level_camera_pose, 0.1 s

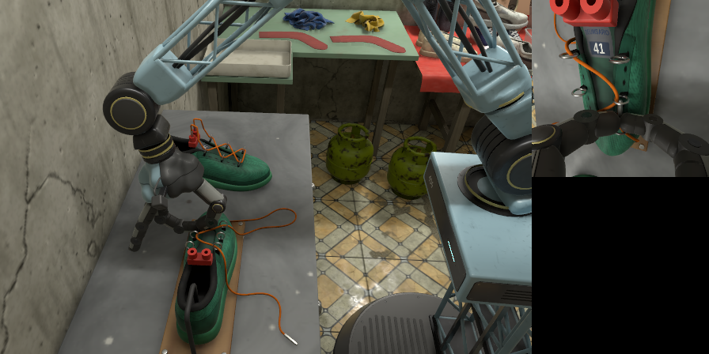R -127 622 565, 30 95 -11, -95 30 1, 0, tips 0 -12 158, 30 124 157, 0 9 161, -30 125 157. Camera 701, 1 65 76, 100 -1 0
R468655391530595489405530501000t500500500i500500500m500500500r500500500

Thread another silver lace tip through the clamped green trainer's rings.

Rt500507494i500493506m500485489r500493506
